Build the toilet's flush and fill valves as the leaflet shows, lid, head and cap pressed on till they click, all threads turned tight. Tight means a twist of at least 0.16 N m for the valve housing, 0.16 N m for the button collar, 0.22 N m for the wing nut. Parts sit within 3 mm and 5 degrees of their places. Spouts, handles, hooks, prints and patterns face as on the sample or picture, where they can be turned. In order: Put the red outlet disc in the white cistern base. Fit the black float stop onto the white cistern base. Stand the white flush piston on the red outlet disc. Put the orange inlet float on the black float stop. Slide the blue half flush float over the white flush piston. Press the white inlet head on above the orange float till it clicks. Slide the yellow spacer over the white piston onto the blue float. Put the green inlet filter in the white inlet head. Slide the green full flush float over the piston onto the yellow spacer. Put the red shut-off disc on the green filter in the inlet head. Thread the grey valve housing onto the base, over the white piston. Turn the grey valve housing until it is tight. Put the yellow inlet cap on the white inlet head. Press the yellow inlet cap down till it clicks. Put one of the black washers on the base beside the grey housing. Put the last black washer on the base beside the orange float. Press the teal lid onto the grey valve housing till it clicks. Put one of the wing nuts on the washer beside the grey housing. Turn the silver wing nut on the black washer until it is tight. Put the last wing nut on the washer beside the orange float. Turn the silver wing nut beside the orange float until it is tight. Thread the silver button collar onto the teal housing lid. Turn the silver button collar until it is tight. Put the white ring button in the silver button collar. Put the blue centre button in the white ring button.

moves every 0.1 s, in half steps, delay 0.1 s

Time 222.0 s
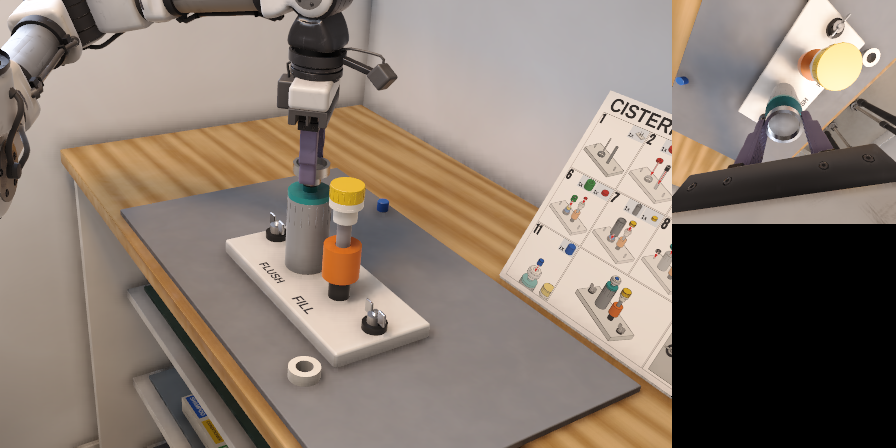C528 R501607483500600500484500401055e417567511

hold
hold
hold
R500500500500454500500e495480497
R500500500500408500500
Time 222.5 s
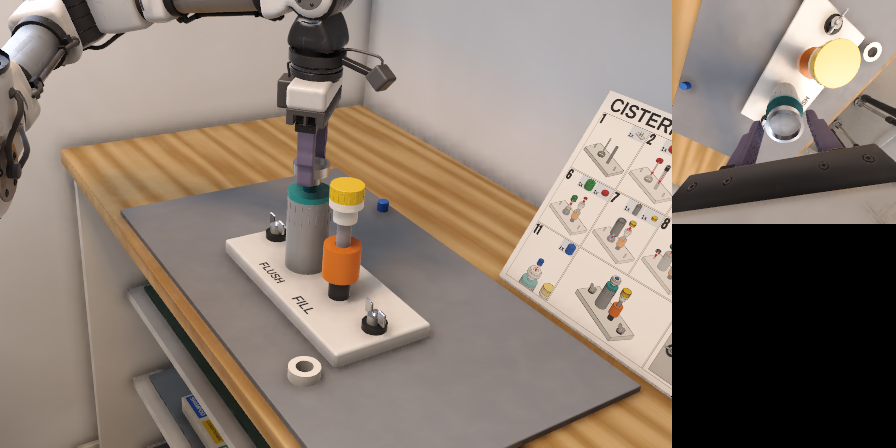C528 R501607483500600500484500401060e417566511

R500500500500384500500
R500502500498382500500
R502500500500382498500
R500500500500380500500
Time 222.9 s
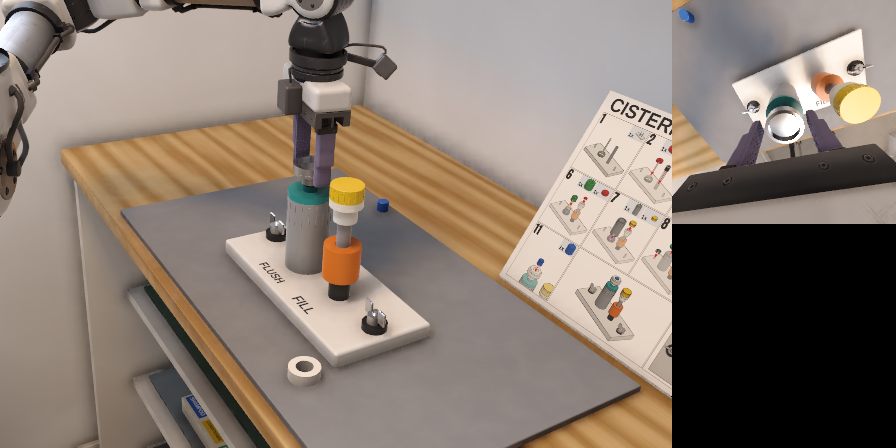C528 R501607483500600500560500420060e416558509

R500500498500382500500e492456485
R500500500500382500500e495474491
R500500500500382498500e495488495
R500500500500380498500e498506502
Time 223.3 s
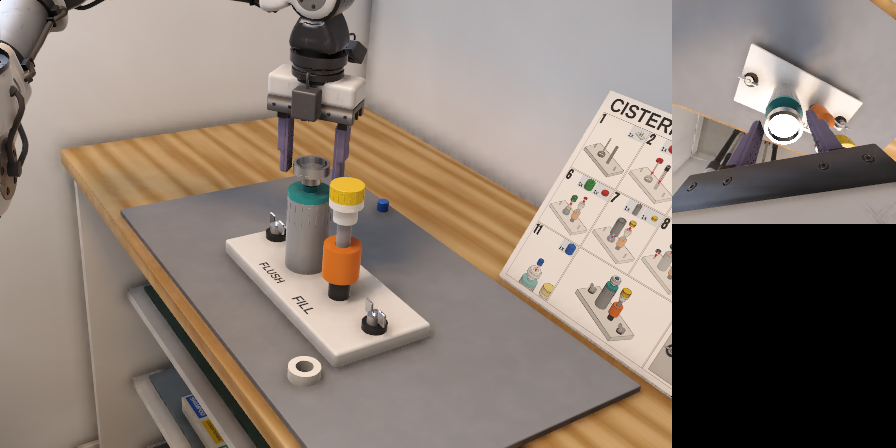C528 R501607483500600500599500489060e414553507

R500500500500380500500e500504502
R500500500500382500500e502496498
R500500500500382500500e500500500
R500498500500382500500
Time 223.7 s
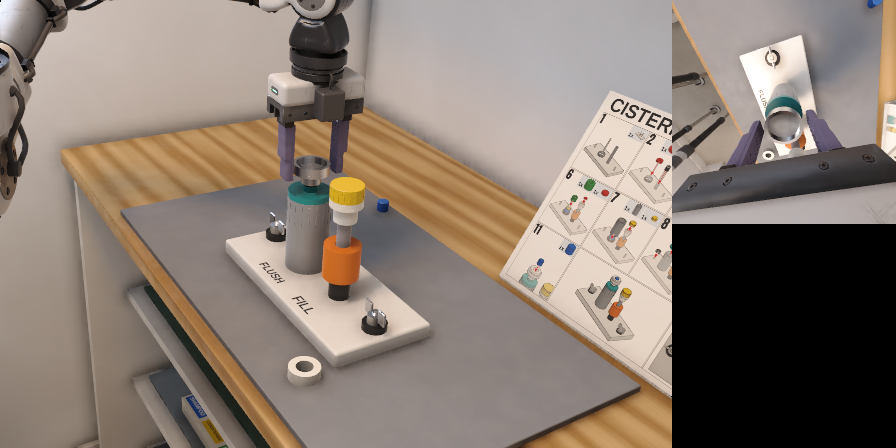C528 R501607483500600500575500566060e414553507

R500500500500382500500e500502502
R500500500500382500500e500500500
R500500498500382498500e501514504
R500500500502380500500e500496498
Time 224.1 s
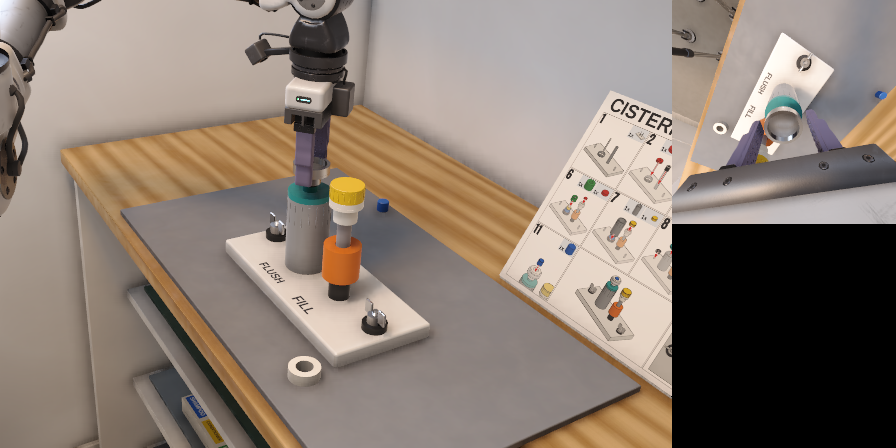C528 R501607483500600500502500600060e414553508

R500500500500380500500e500500500
R500500500500382500500e500494498
R500500500500382500500e501510504
R500500500500382500500e500504502
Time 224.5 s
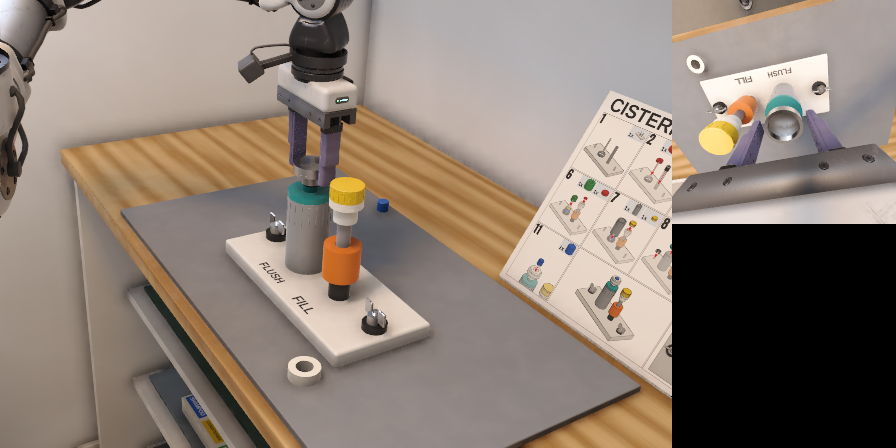C528 R501607483500600500428500569060e414553508

R502500500500382500500e500494498
R500500500500382500500e500500500
R500500500500382500500
R500500500500388500500e500506502
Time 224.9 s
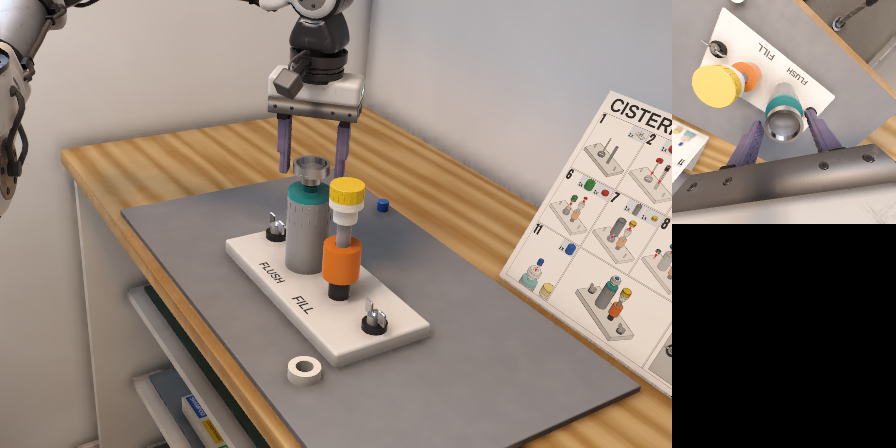C528 R501607483500600500400500494060e414552507

R500498500502426500500e503510504
R500500500500470500500
hold
R500500500500500500485
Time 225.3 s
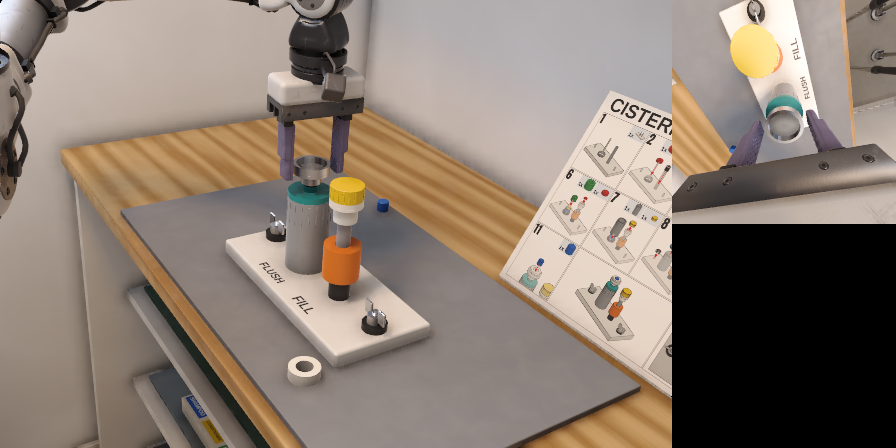C528 R501607483500600500412500453060e415554508

hold
hold
hold
hold
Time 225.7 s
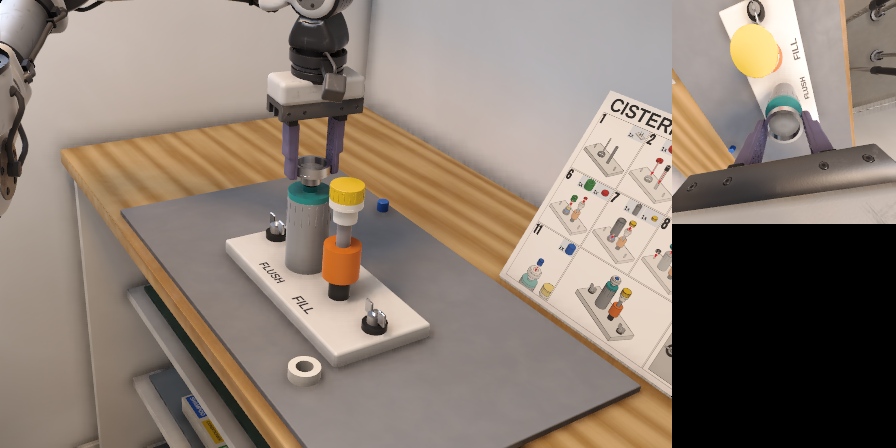C528 R501607483500600500412500453047e415553508

hold
R500500502500546500497
R500500502500590500500
R500500502500616500500
R500500502500618500500
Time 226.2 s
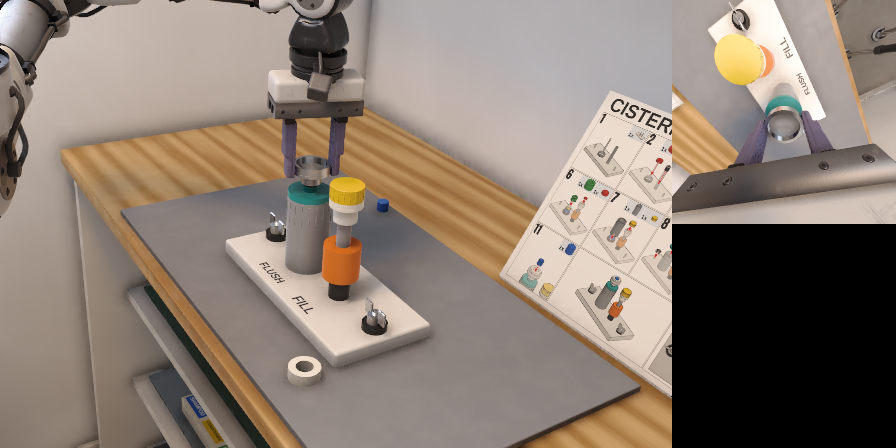C528 R501607483500600500401500490047e415558509

R500500502500618500500
R500500502500616500500e505514503
R500500502500618500500
R500500502500618500500e502506502
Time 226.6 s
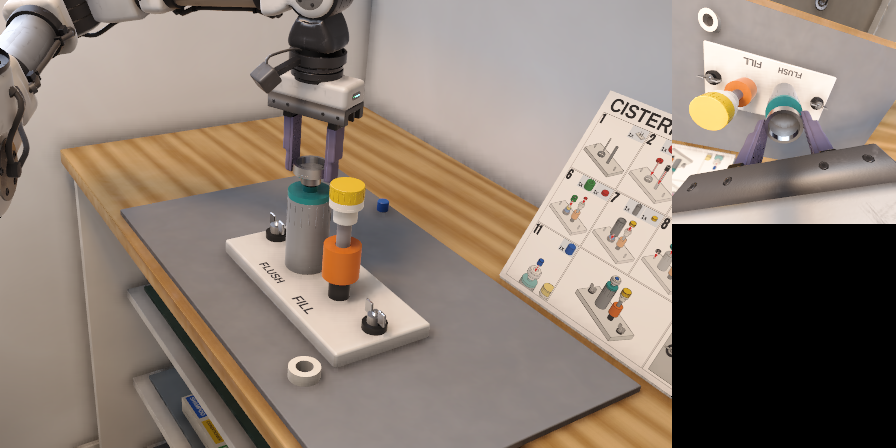C528 R501607483500600500424500566047e416563511

R500500502500618500500e500494498
R500500502502618500500
R500500502502618500500e498500500
R500500502500618500500e500494498
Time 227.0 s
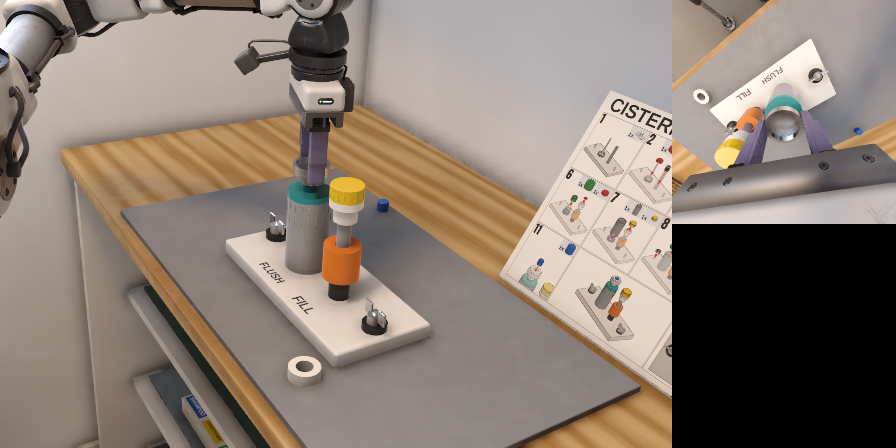C528 R501607483500600500497500600047e416563511

R500500502500616500500
R500500502500616500500e500494498
R500500502500616500500
R500500502502618500500e502500500
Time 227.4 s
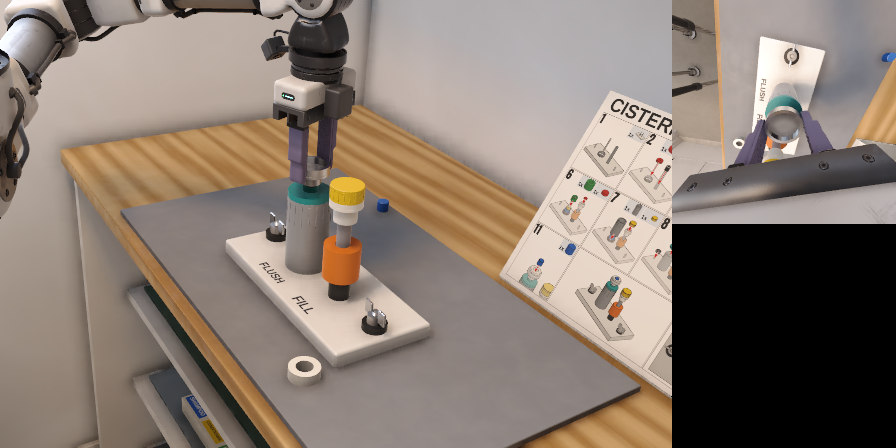C528 R501607483500600500570500571047e416563511

R500500502502618500500e500494498
R500500502502618500500
R500500502500616500500e498498500
R500500502500616500500e500494498
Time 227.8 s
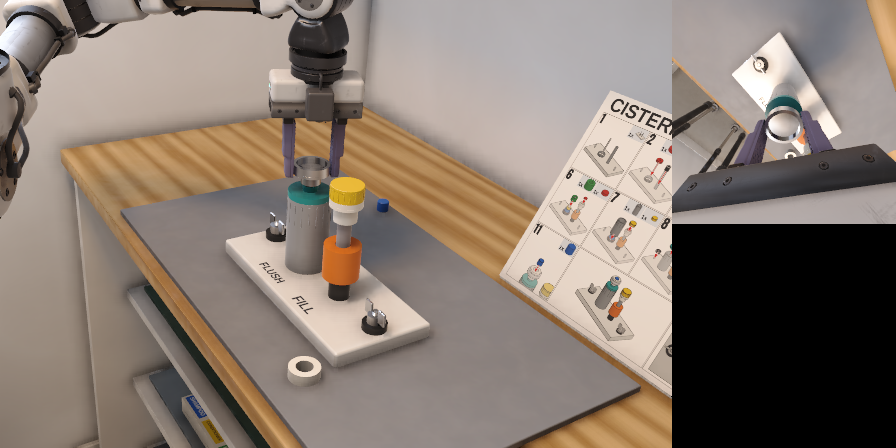C528 R501607483500600500600500497047e417564511

R500500502500616500500
R500500502502618500500e500494498
R500500502502618500500e502492498
R500500502502618500500
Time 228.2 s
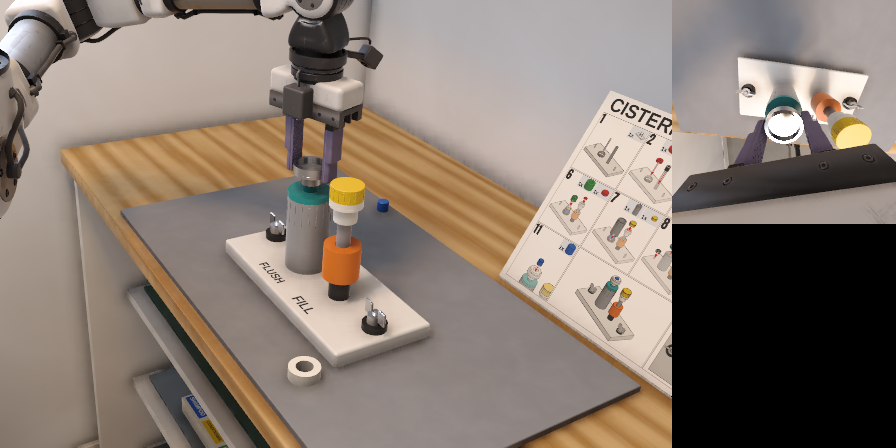C528 R501607483500600500566500425047e416563511

R500500502500618500500
R500500502500612500513
R500500502502580500500
R500500502502546500500
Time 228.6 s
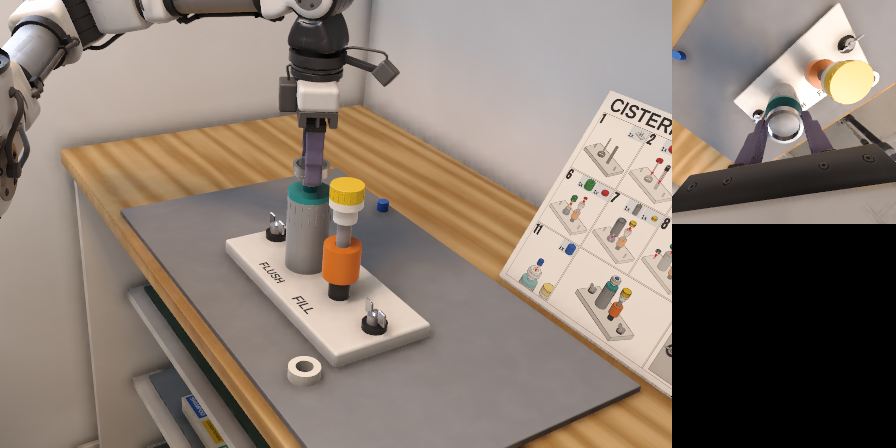C528 R501607483500600500494500400047e418569512

R500500502500520500500
hold
hold
hold
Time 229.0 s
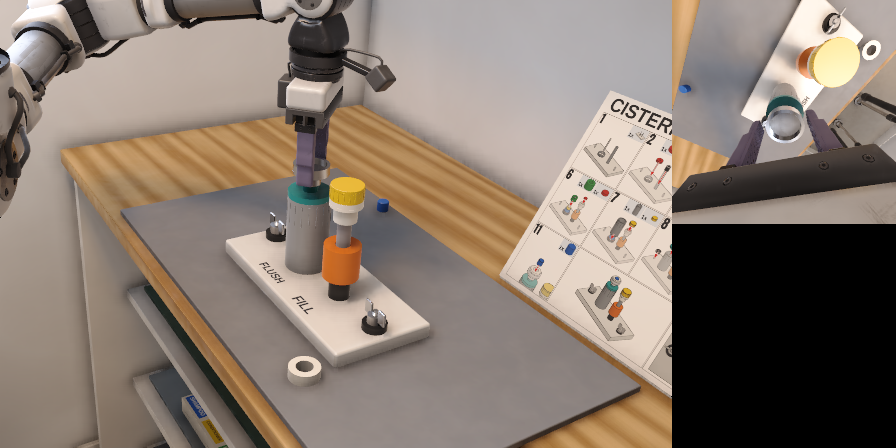C528 R501607483500600500481500402060e418569512

hold
hold
R500500500500454500500
R500500500500408500500
R500500500500384500500
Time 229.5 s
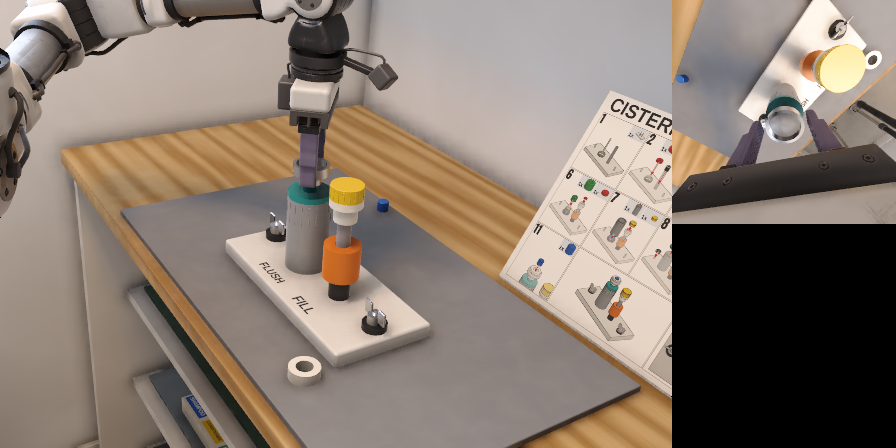C528 R501607483500600500510500401060e417567511

R500500500500382500500
R500500500500382500500e490456489
R500500500500382500500
R500500498500382500500
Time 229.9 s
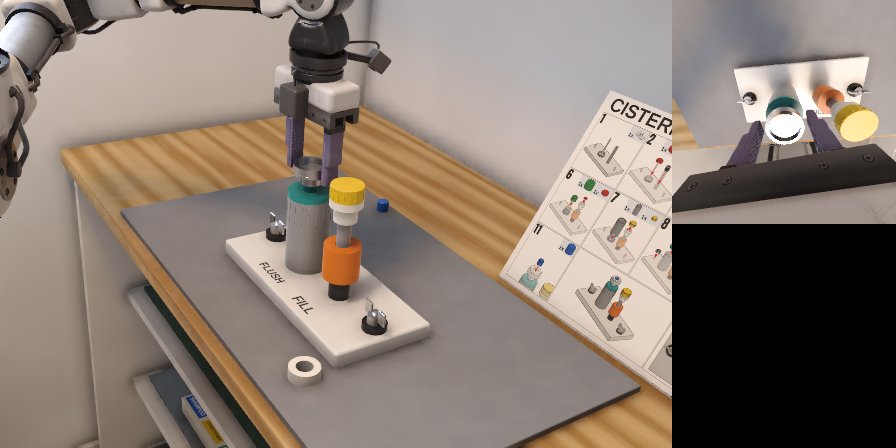C528 R501607483500600500580500440060e416559510

R500500498500380500500
R500500500500380500500
R500500500500382498500e495486495
R500500500500382498500e496496499
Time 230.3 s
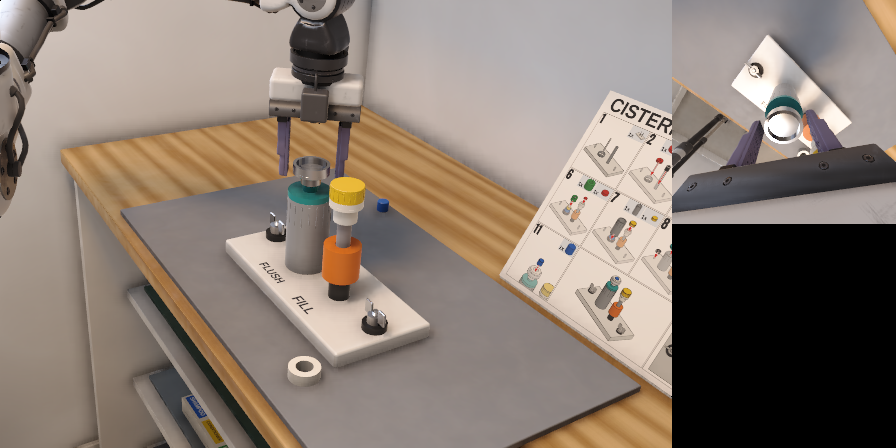C528 R501607483500600501598500518060e414552507

R500500500500382498500e501512504
R500500502500382500500e500500500
R500500500500382500500e502504502
R500500500500382500500e500498500
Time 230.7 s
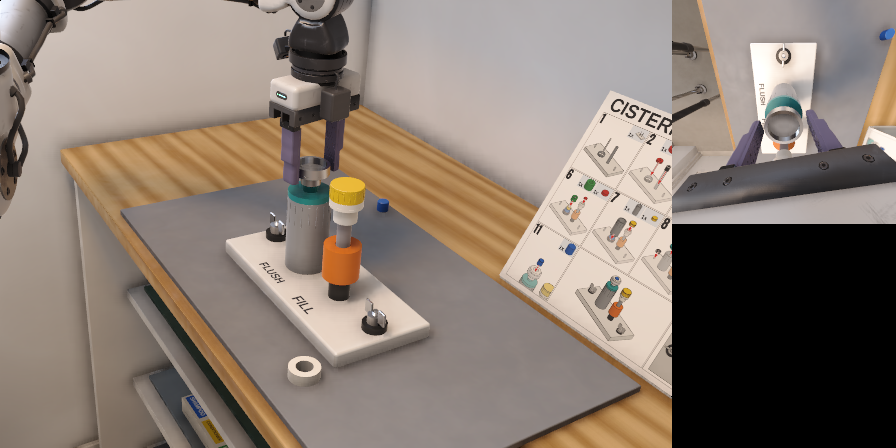C528 R501607483500600500553500585060e414553508

R500500498500382500500e500494498
R500500500500382500500e500500500
R500500500500382500500e500500500
R500500500500382500500e500506502
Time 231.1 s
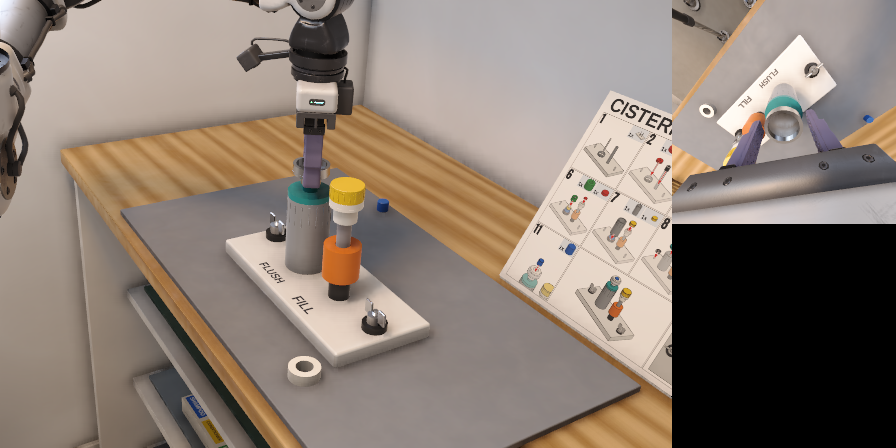C528 R501607483500600500474500597060e415553508

R500500500500380500500e497492496
R500500500500382500500e500504502
R500500500502382500500e500494498
R500500500500382500500e500500500
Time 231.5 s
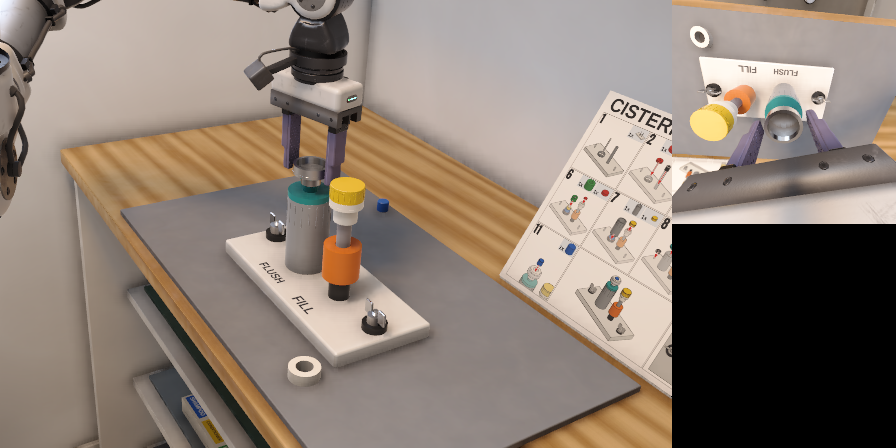C528 R501607483500600500412500547060e414553508

R500500500500380500500e500498498
R500500500500382500500e501508504
R500500500500390500500e502506502
R500500500500428500500
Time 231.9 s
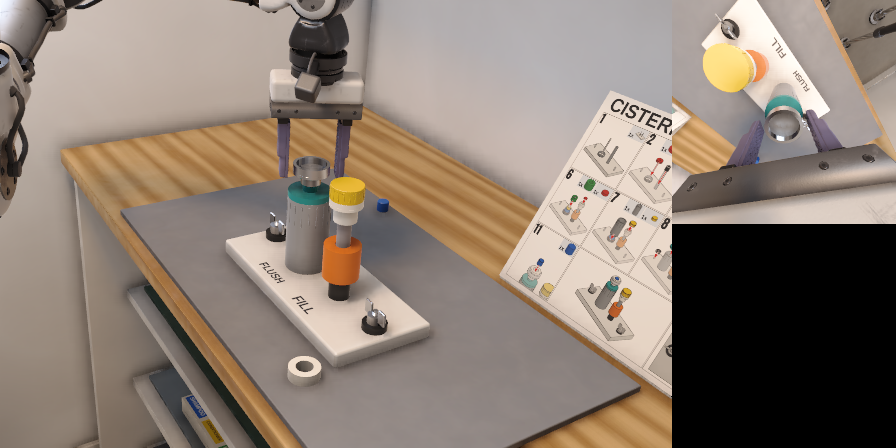C528 R501607483500600500405500468060e414553508

R500500500500470500500
hold
R500500500500500500485
hold
hold
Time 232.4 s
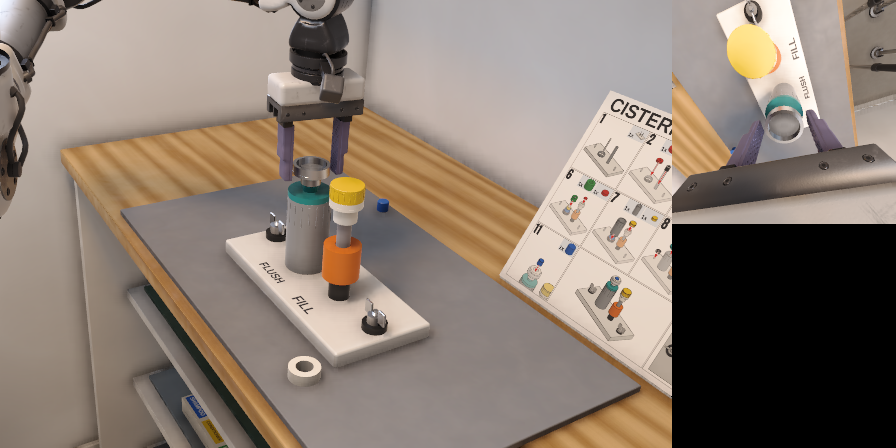C528 R501607483500600500410500455060e414552507

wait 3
R500500500500500500497
hold
hold
R500500500500546500500
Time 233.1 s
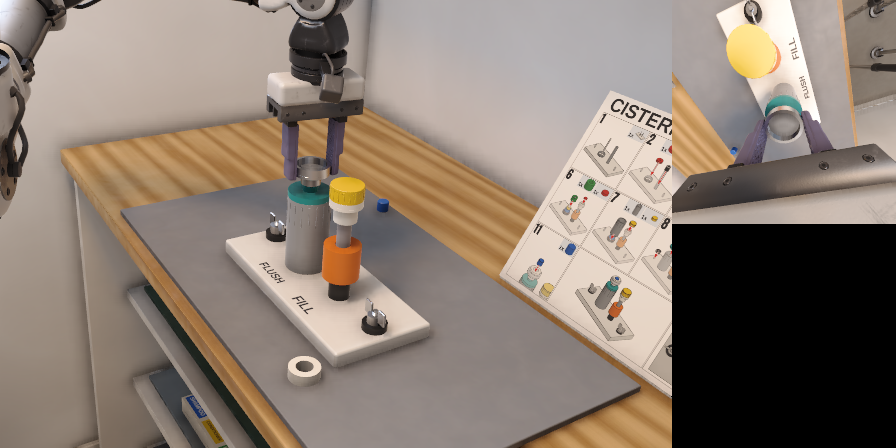C528 R501607483500600500410500456047e414552507

R500500500500590500500
R500500500500614500500e508546515
R500500500500616500500
R500500500500616500500
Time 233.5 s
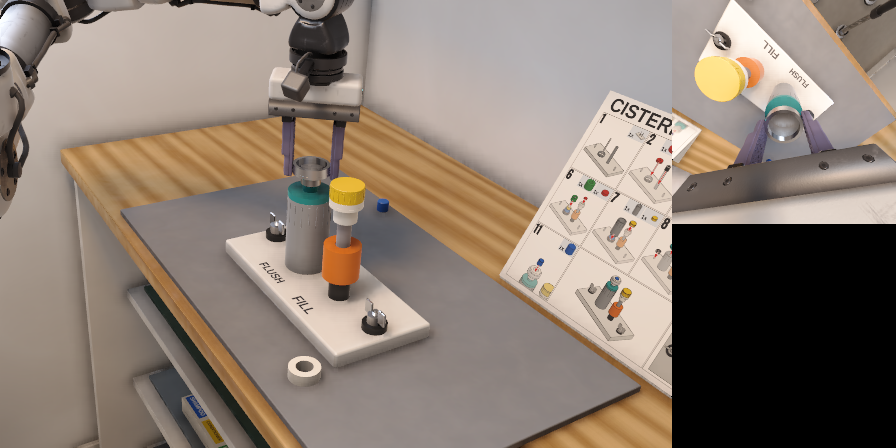C528 R501607483500600500403500523047e416560510

R500500500500616500500
R500500500500616500500e500504502
R500500500500616500500
R500500500500616500500e498492498
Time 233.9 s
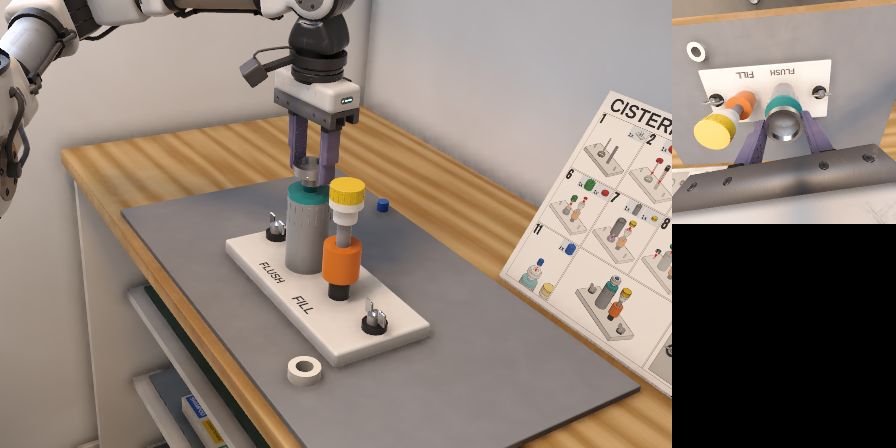C528 R501607483500600500450500586047e417563511

R500500500500616500500e498496498
R498500502500616500500
R500500502500616500500e498494498
R500500502500618500500
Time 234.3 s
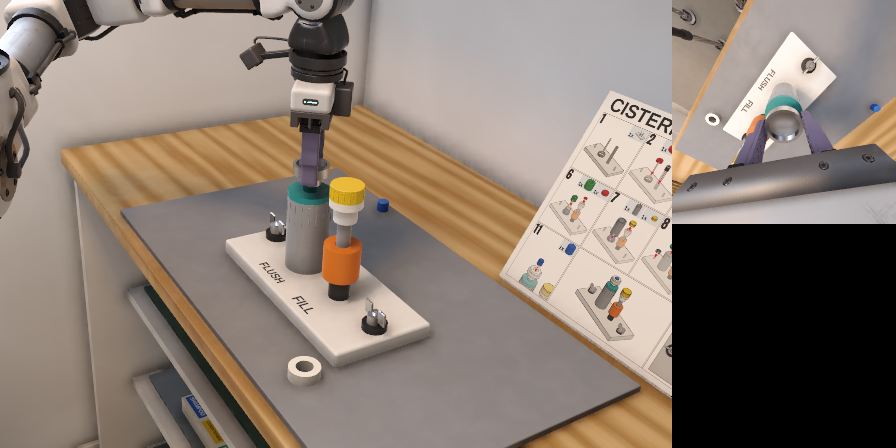C528 R501607483500600500528500596047e416563511

R500500502500616500500e502500500
R500500502500616502500e498496500
R498500502502616500500
R500500502502616500500e500494498
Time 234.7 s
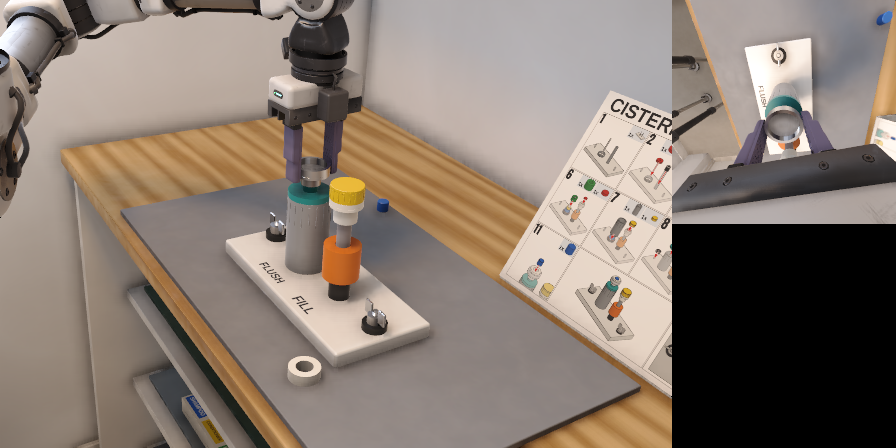C528 R501607483500600500589500546047e416563511

R500500502500616500500e500494498
R500500502500616500500
R500500502500616500500e500506502
R500500502502616500500e500494498
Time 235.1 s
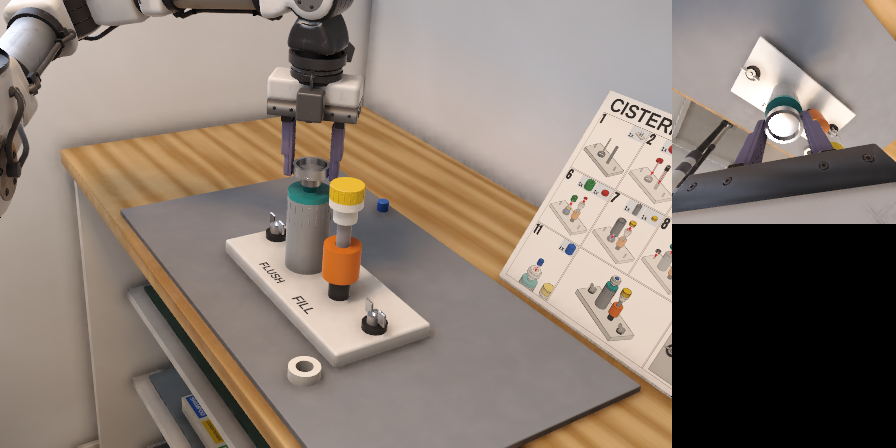C528 R501607483500600500595500467047e416564511

R500500502502616500500
R500500502500618500500e500494498
R500500502500618502500
R500500502502616500500e504508501
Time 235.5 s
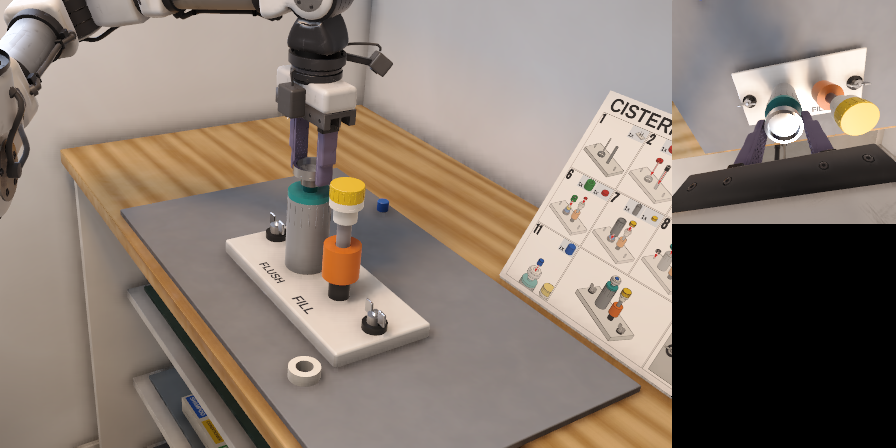C528 R501607483500600500541500409047e416563511

R500500502502610500512
R500500502500580500500
R500500502500546500500
R500500502502520500500
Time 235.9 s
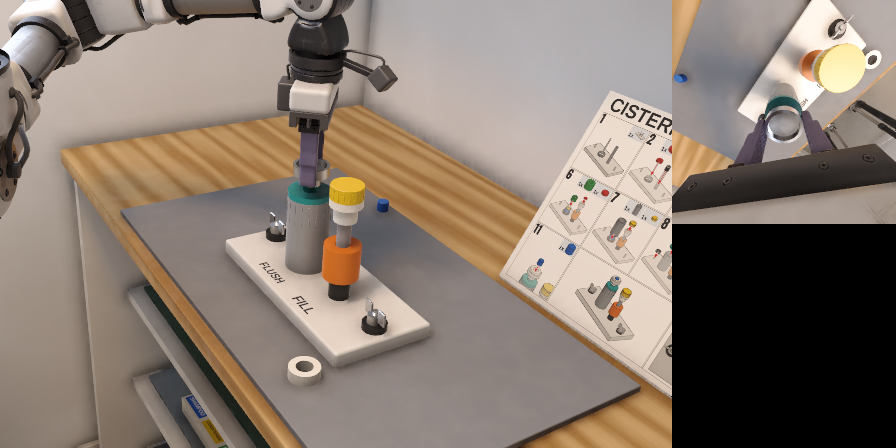C528 R501607483500600500485500401059e417568512

hold
hold
hold
hold
R500500500500454500500
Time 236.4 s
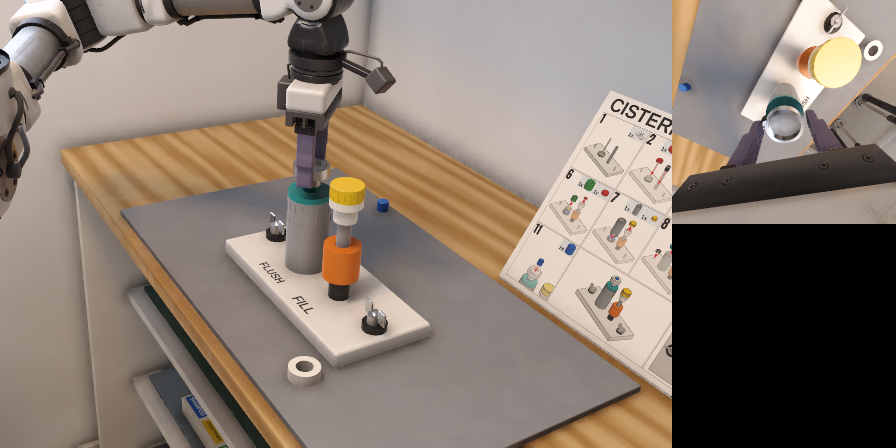C528 R501607483500600501482501402059e418568512

R500500500500408500500
R500500500500382500500
R500500500500382500500
R500500500500382500500
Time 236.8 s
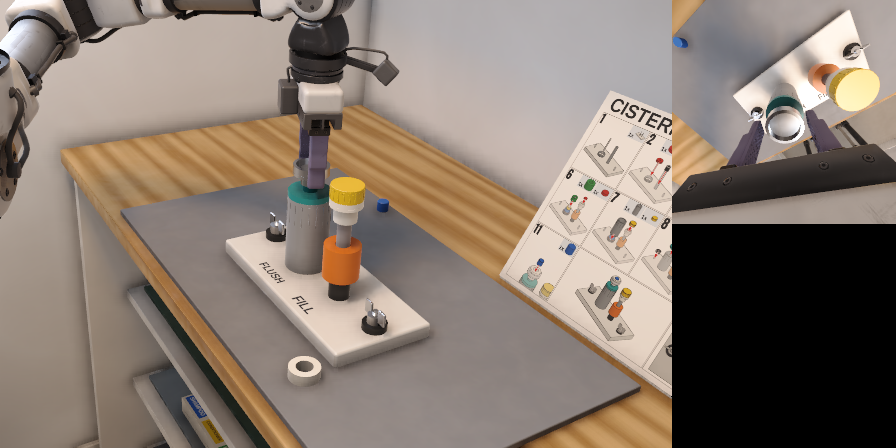C528 R501608483500600501541501409059e416562510

R502500500500382498500
R500500500500380498500e490454485
R500500498500382500500
R500500500500382500500e497484494
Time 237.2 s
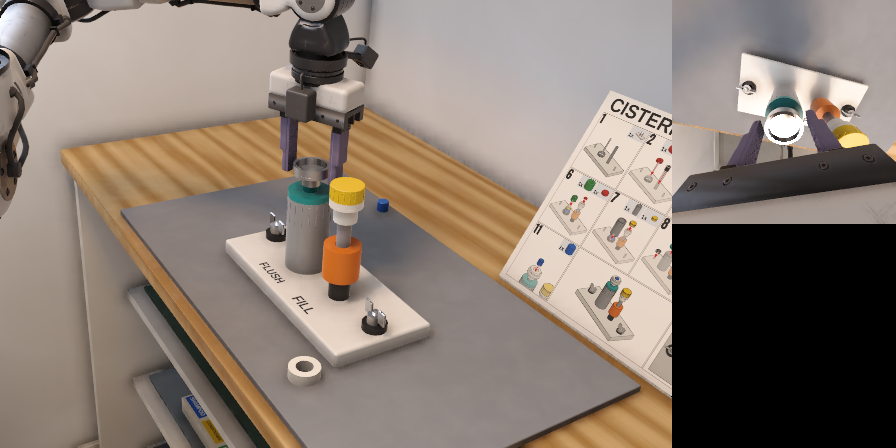C528 R501607483500600501595500469059e415553508

R500500500500382498500e498496498
R500500500500380498500e498506502
R500498500500380500500e500498500
R500500500500382500500e500496498
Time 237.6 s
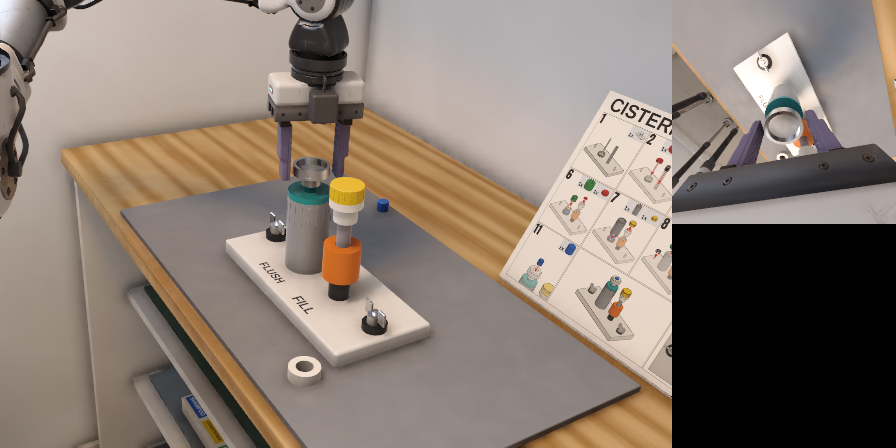C528 R501607483500600500587500549059e415553508

R500500500500382500500e500500500
R500500500500382500500e498500500
R500500500500382498500e500506502
R500500500500382500500e498494498
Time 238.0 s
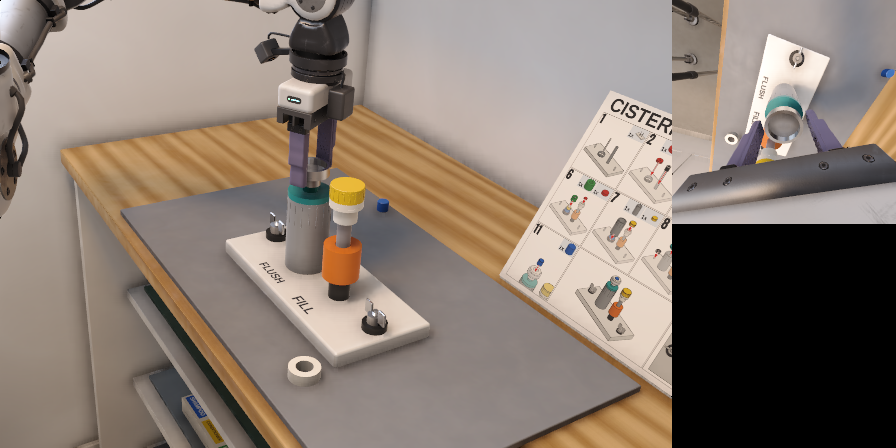C528 R501607483500600500524500597059e414553508

R500500500500382500500e500506502
R500500500500380500500e500496498
R500502500500380500500e500500500
R500500500502382500500e500496500
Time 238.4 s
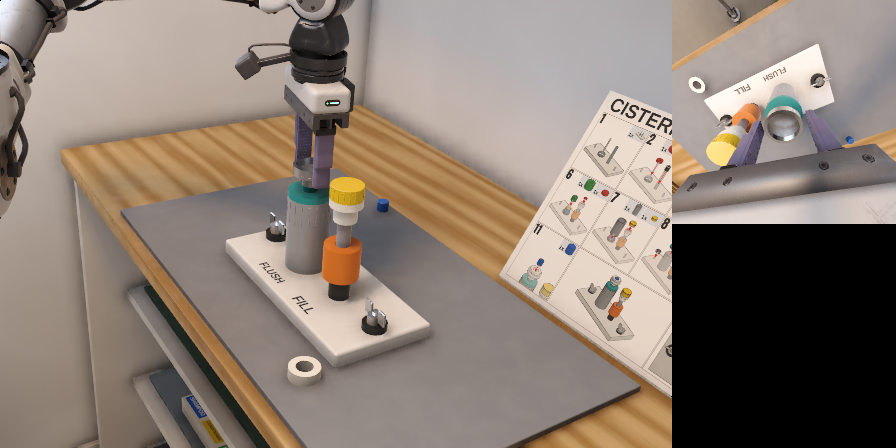C528 R501607483500600500444500583059e414552507

R500500500500382500500e503508504
R500500500500382500500e500504502
R500500500500380500500e500496498
R500500500500382500500e500498498
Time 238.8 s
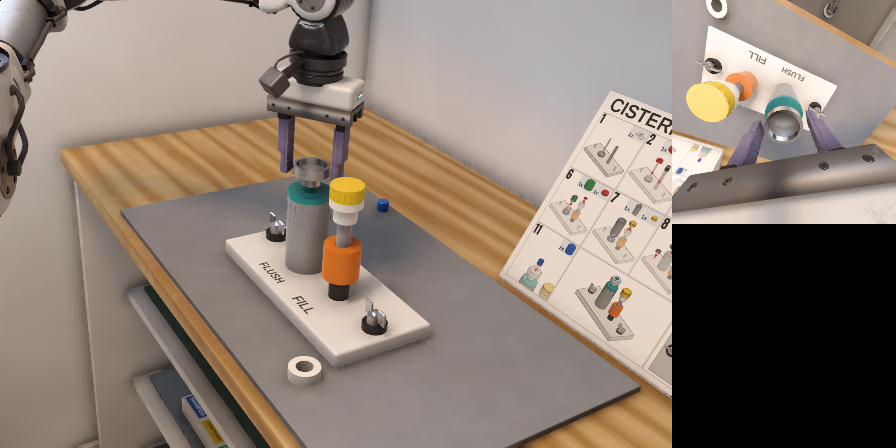C528 R501608483500600500401500515059e414553508

R500500500500388500500e499492496
R500500500500428500500
R500500500500470500500
hold
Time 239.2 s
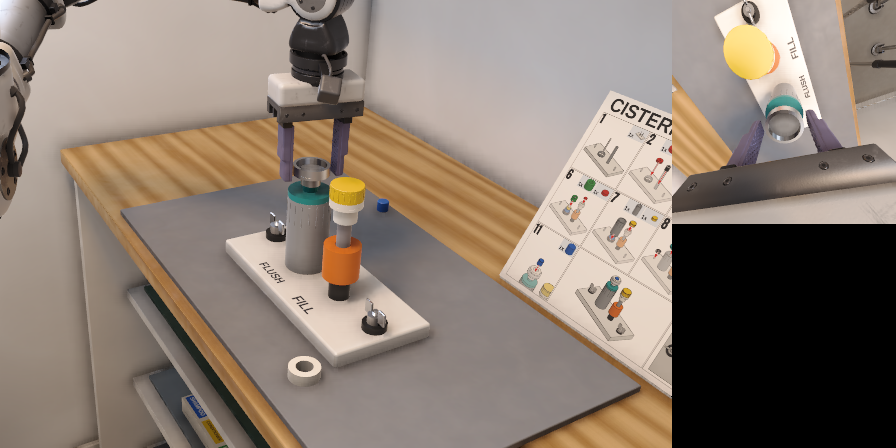C528 R501607483500600500411500454059e414551507

R500500500500500500484
hold
hold
hold
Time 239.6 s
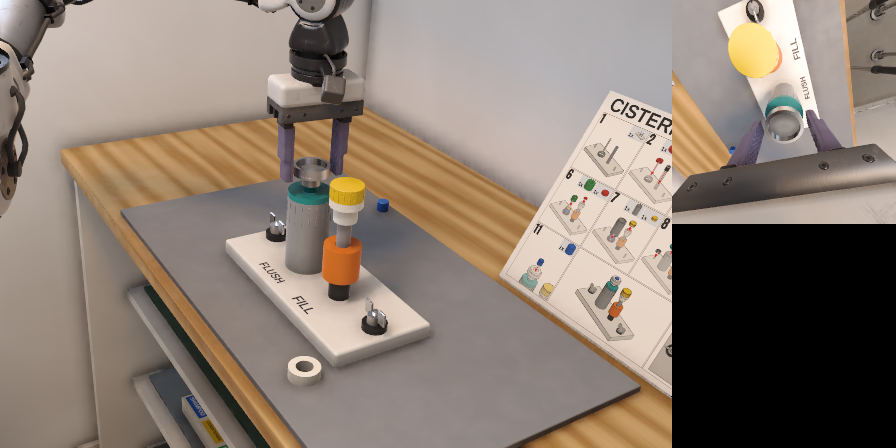C528 R501607483500600500411500454055e414551507

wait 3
R500500500500500500496
hold
hold
R500500500500544500500
R500500500500588500500
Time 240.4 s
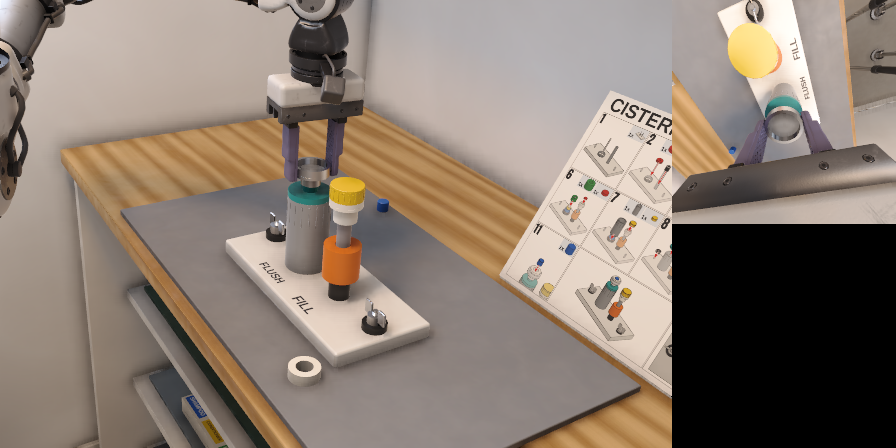C528 R501607483500600500407500462047e414552507

R500500500500612500500
R500500500500614500500
R500500502500614500500e510544513
R500500502500614500500
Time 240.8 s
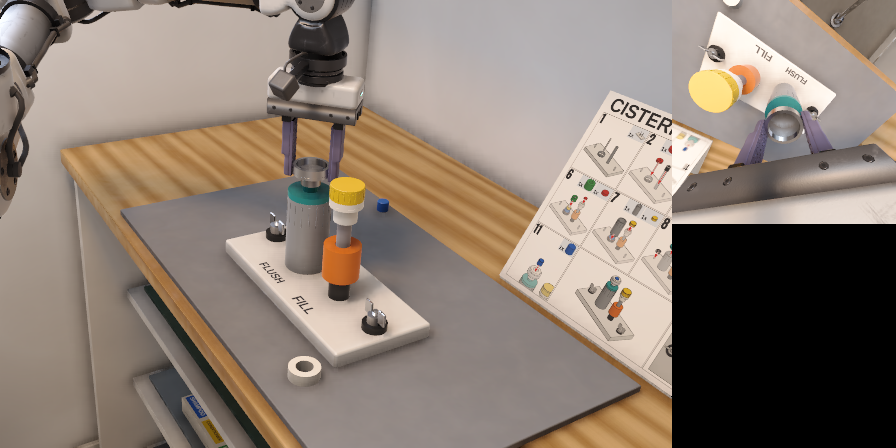C528 R501608483500600500408500539047e416560510

R500500502500614500500
R500500500500616500500e500500500
R500500502500616500500
R500500502500614500500e498492498
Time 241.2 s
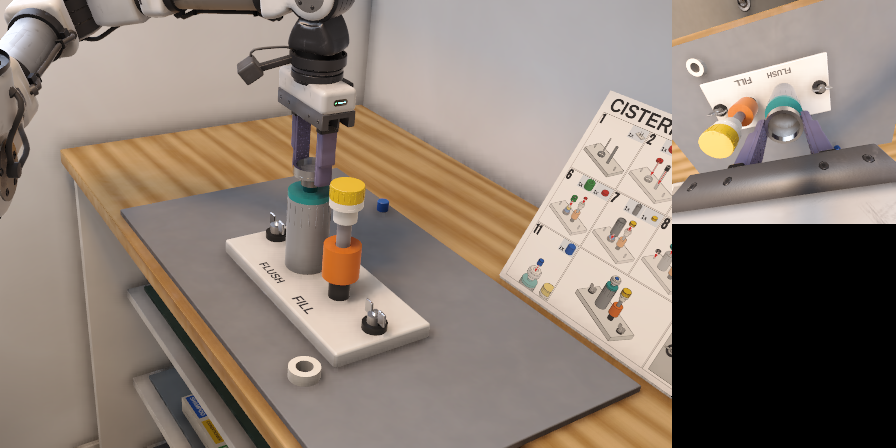C528 R501608483500600500464500593047e416563511

R500500502500614500500e498492498
R500500502500614500500
R500500502500614500500e500502500
R500500502500614500500e500500500
